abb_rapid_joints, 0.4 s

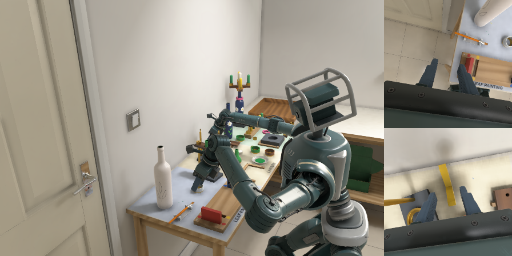R joints 68 55 -56 56 -112 66 4, 634 -521 816, 50 -6 -86, -12 -99 1, 47. L joints 120 68 -91 118 -84 89 40, 439 281 1012, 42 -8 -90, -18 -98 0, 40. Torso joints 258. Base. Camera 68 1338 1708, 32 -87 -38, -94 -33 -4
T_ROB_R: MoveAbsJ [67.9,54.7,-55.5,56.4,-111.7,65.9,3.7], vmax, fine, tool0;
T_ROB_R: g_MoveTo 47.1;
T_ROB_L: MoveAbsJ [119.7,68.5,-90.8,117.6,-84.1,88.9,39.9], vmax, fine, tool0;
T_ROB_L: g_MoveTo 40.4;
Set_torso [257.8];
Set_base [0.0,0.0,0.0];

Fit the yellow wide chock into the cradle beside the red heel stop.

T_ROB_R: MoveAbsJ [67.7,48.9,-55.4,44.7,-109.7,61.4,-6.2], vmax, fine, tool0;
T_ROB_R: g_MoveTo 33.8;
Set_base [-0.1,0.0,0.0];
